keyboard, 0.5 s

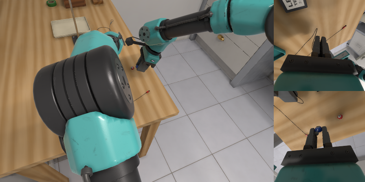R 61 538 526, -36 93 -5, -10 1 99, 18. L -41 575 451, 42 91 -1, 91 -42 -7, 4. Camera 633, 6 81 59, 100 -8 0

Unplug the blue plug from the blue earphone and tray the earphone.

R> x6 L> a3 f34 s5 j3
